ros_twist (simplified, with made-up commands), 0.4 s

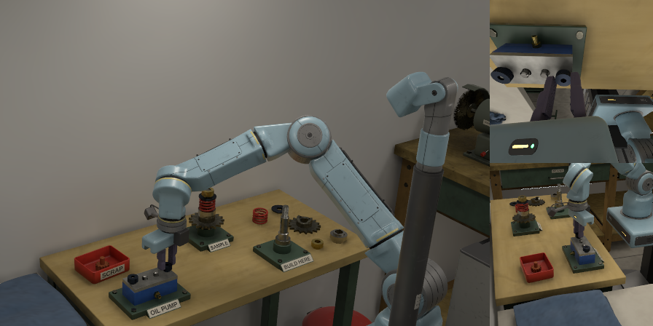R 495 362 86, 1 1 -100, 24 -97 -1, 24. Base. Camera -824 1228 1029, 71 -58 -40, -61 -79 6

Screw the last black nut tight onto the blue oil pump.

twist: {linear: {x: -0.014, y: 0.002, z: -0.001}, angular: {x: 0.01, y: 0.01, z: -1.43}}
gripper: {position: 0.000}
cmd_vel: {linear: {x: 0.000, y: 0.000}, angular: {z: 0.000}}
